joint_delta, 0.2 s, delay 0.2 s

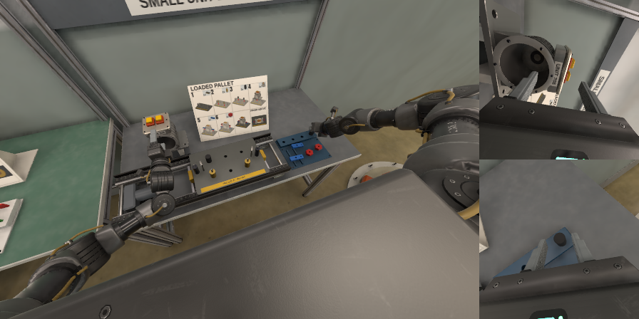R joints 73 67 -121 82 -9 -27 -57, 557 -628 90, 61 -28 -74, -42 -91 0, 48. L joints 31 22 -76 91 63 -29 -66, 646 156 211, 100 -1 1, -1 0 100, 81. Torso joints 838. Base. Camera 116 -24 740, 51 -18 -84, -34 -94 0

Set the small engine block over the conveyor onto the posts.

R475474501455517518507500 L500500500499499500501500 B500500500
